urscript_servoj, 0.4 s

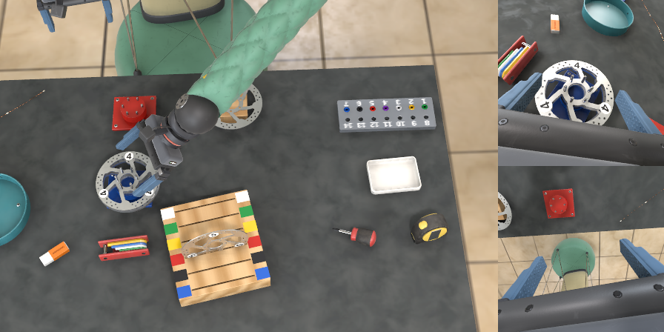R joints 104 58 -87 126 -76 97 -110, 598 -234 1083, 0 0 -100, 0 -100 0, 110. L joints 106 14 -126 87 -17 18 118, 857 -188 891, 12 -76 -64, -98 -18 3, 110. Torso joints 597. Camera 1709 -45 2391, -47 6 -88, 18 98 -3
servoj([1.8175, 1.0085, -1.5249, 2.2039, -1.3212, 1.6962, -1.9278]) # right
rq_move(0) # right
servoj([1.8468, 0.2484, -2.2018, 1.5174, -0.3027, 0.3066, 2.0655]) # left
rq_move(0) # left
set_torso([0.597])

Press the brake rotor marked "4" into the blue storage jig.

servoj([1.8066, 0.2375, -2.2135, 1.5067, -0.3245, 0.2680, 2.0263]) # left
